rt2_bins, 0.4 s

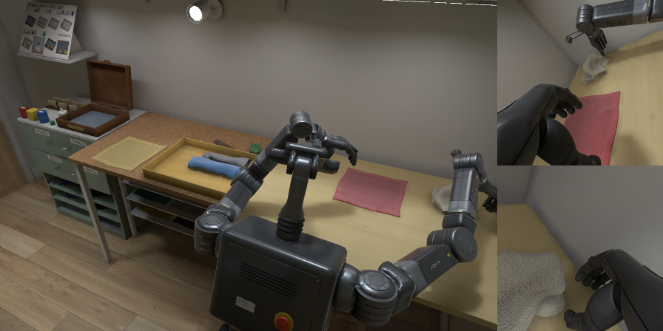R 760 -481 821, 6 -1 -100, 47 -88 4, 45, tips 15 17 124, 21 77 125, 4 77 125, -12 78 122, -28 80 109. L 584 -17 952, 15 -21 -97, -56 79 -26, 75, tips 15 -2 124, 21 -92 125, 4 -92 125, -12 -92 121, -28 -93 108. Base. Camera -464 -215 1602, 74 40 -54, 47 -88 -1

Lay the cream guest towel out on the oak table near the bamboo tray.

0 133 122 111 130 138 128 134 128 128 128 128 128 128 128 128 128 128 128 128 128 128 128 128 128 128 128 128 128 54 128 128 128 128 128 128 128 128 128 128 128 128 128 128 128 128 128 128
